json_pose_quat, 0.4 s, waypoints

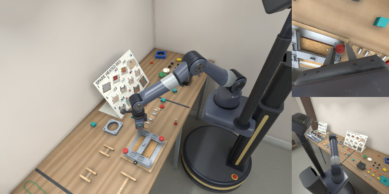R 452 463 880, 1 0 -100, 59 -81 0, 37. Base. Camera 65 975 1753, 39 -60 -70, -87 -49 -6
{"arm": {"position": [0.452, 0.463, 0.880], "rotation": [0.001, -0.951, -0.308, -0.006], "gripper": 0.037}, "base": [0.000, 0.000, 0.000]}

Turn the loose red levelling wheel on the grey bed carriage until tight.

{"arm": {"rotation": [0.000, -0.959, -0.282, -0.005], "gripper": 0.000}}
